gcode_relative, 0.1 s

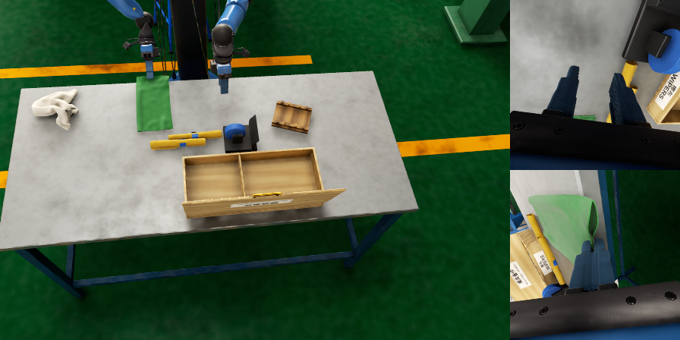R 275 -201 871, 81 -3 -59, -59 2 -81, 3. L 474 79 1006, 20 -1 -98, 98 -1 20, 40. Base. Camera 1534 -88 2312, -46 15 -88, 18 98 8

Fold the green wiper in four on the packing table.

T1 G91 G1 X2.1 Y-0.3 Z5.4 A0.1 B1.4 C0.0 S0.0
